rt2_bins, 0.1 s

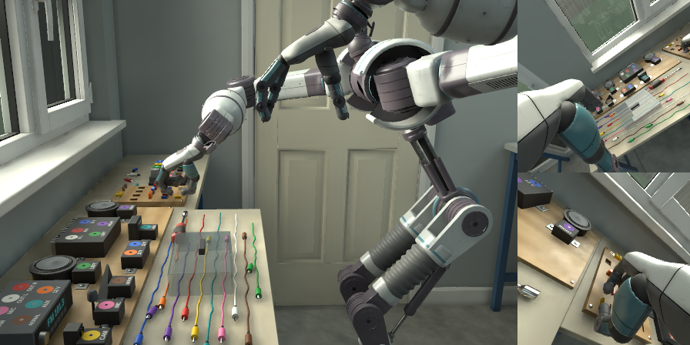R 703 9 30, 4 -9 -99, 100 -3 5, 10, tips 24 37 133, 26 80 136, 8 55 93. L 362 582 369, 0 0 -100, -100 0 0, 119, tips 22 14 152, 30 -130 154, 6 -130 154. Base. Camera 445 1503 487, 0 -97 -25, -100 0 0

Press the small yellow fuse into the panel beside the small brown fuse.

0 128 128 128 128 128 128 235 128 128 128 128 128 128 128 128 128 128 128 128 128 128 128 0 128 128 128 128 128 128 128 128 128 128 128 128
